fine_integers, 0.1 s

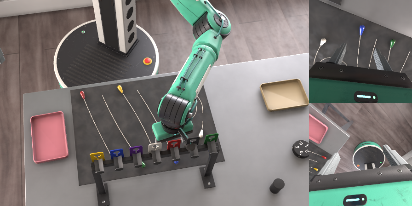R 626 38 216, 0 0 -100, 0 -100 0, 110. L 559 653 67, 0 1 -100, 75 -67 -1, 70. Camera 1054 848 1225, -44 -23 -87, -48 88 1
62611,3756,21572,31397,14,-38,11000,55862,65343,6653,-28594,-12782,-135,7000

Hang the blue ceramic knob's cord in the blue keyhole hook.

62633,3734,21570,31407,11,-21,11000,56194,65994,4914,-28514,-12969,-114,3000
